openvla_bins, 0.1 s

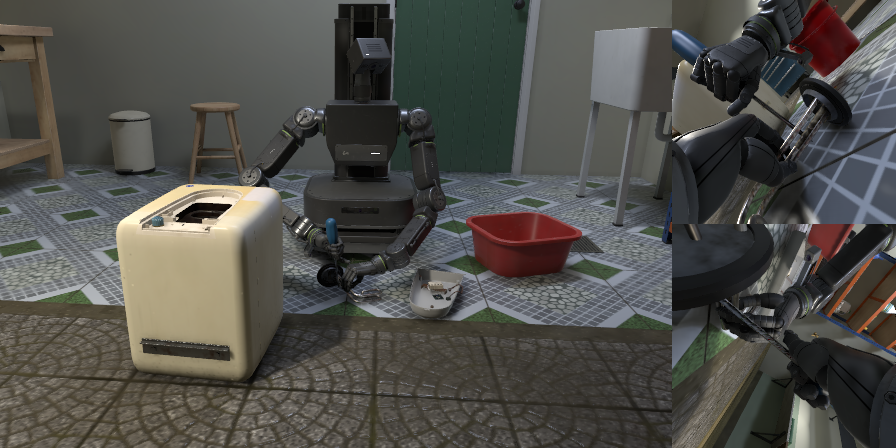R -3 118 1685, 5 56 -83, 100 -6 2, 0, tips 46 84 65, 19 37 44, 4 24 53, -10 23 52, -24 35 62. L 34 210 1753, -49 86 10, 84 44 33, 0, tips 14 -32 103, 18 -47 105, 4 -42 104, -10 -40 102, -23 -45 91. Base. Camera 779, 0 -95 -31

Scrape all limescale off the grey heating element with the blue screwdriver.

128 128 128 127 127 128 0 128 128 128 128 128 128 128 128 128 128 128 128 128 128 128 128 128 128 128 128 128 0 128 128 128 128 128 128 128 128 128 128 128 128 128 128 128 128 128 128
